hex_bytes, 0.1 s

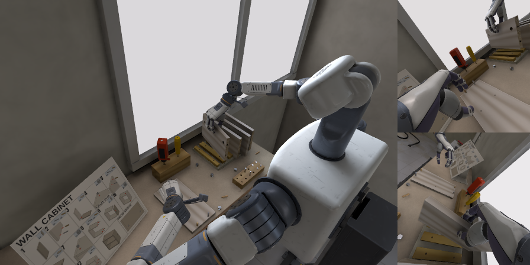R 111 836 1037, 0 100 -4, -88 -2 -48, 10, tips 15 33 124, 24 59 125, 5 59 125, -10 42 56, -22 41 51. L -59 897 683, 5 92 40, 36 36 -86, 43, tips 16 -14 125, 24 -72 125, 6 -73 125, -10 -41 66, -21 -39 59. Base. Camera 1031, 2 64 77, 100 -4 0

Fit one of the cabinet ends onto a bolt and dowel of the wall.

8638647C77F58358E1FFF80080080080080080080080080080080080080080080081C75570C7C489075A9EC800800800800800800800800800800800800800800800800800800
